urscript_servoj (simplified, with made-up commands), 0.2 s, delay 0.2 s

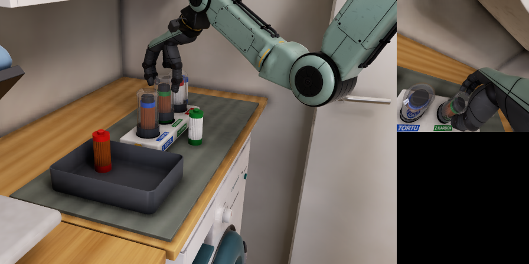R joints 6 21 95 3 -79 -4, 705 -35 158, 0 0 -100, 100 -2 0, 63, tips 19 15 149, 30 97 150, 8 97 150, -13 49 80. Torso joints 825. Camera -35 692 474, 59 -70 -41, -75 -66 4
servoj([0.1036, 0.3632, 1.6560, 0.0483, -1.3721, -0.0728])
rq_move(116)
set_thumb([0.019, 0.015, 0.149])
set_index([0.030, 0.097, 0.150])
set_middle([0.008, 0.097, 0.150])
set_ring([-0.013, 0.049, 0.080])
set_torso([0.825])

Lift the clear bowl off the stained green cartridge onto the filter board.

servoj([0.1041, 0.3640, 1.6528, 0.0512, -1.3705, -0.0769])
rq_move(128)
set_thumb([0.019, 0.019, 0.149])
set_index([0.030, 0.094, 0.150])
set_middle([0.008, 0.094, 0.150])
set_ring([-0.013, 0.048, 0.079])
